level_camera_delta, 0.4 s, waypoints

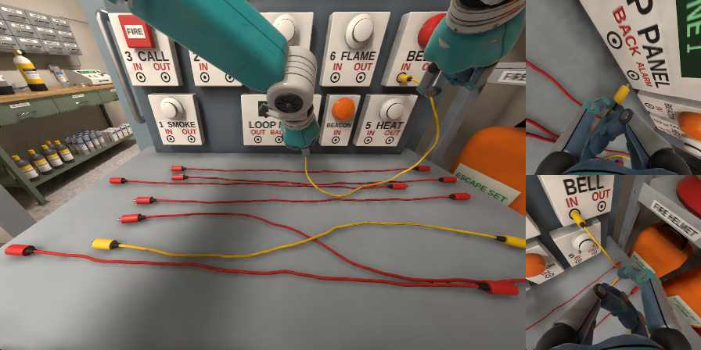R 314 23 335, 55 60 58, 34 47 -81, 0, tips 0 24 79, 17 0 124, 0 -6 96, -17 0 123. L 104 177 425, 29 72 63, -20 -59 78, 0, tips 0 -24 79, 6 0 124, 0 6 96, -10 0 125. Base. Head 0 32. Camera 244, 0 53 85, 100 0 0

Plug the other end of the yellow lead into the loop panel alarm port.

R499499500t500499504i501500499m500494491r500500500 L500502512t500500504i491500495m500506490r507500497 B501500500
